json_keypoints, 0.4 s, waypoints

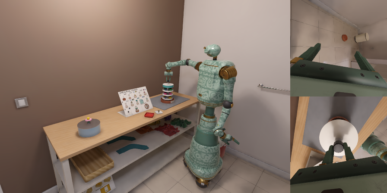R 319 -541 1175, -1 0 -100, -95 32 0, 31. L -77 325 689, -75 26 -60, -18 80 57, 110. Base. Camera 1065 1472 1621, -19 -93 -30, -98 20 0
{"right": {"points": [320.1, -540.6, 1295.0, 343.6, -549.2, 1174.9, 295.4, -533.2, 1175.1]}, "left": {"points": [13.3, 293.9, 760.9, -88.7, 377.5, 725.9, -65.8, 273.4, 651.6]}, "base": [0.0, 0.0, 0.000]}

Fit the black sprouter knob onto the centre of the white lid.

{"right": {"points": [319.7, -540.0, 1284.6, 338.4, -547.1, 1164.5, 299.7, -534.2, 1164.6]}}
